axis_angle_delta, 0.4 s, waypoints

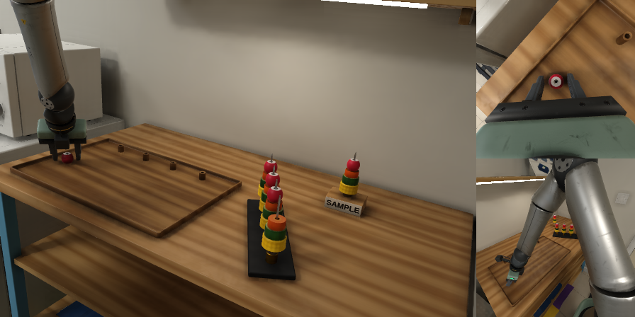R 502 91 27, 34 36 -87, 72 -69 0, 46. Base. Camera -179 -795 454, 82 44 -36, 49 -86 8

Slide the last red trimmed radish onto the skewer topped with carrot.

position: -0.1 -0.1 -0.3; rotation: -0.70 -0.14 -0.70 0.1; gripper: 0.0
base: 0.0 -0.1 0.0
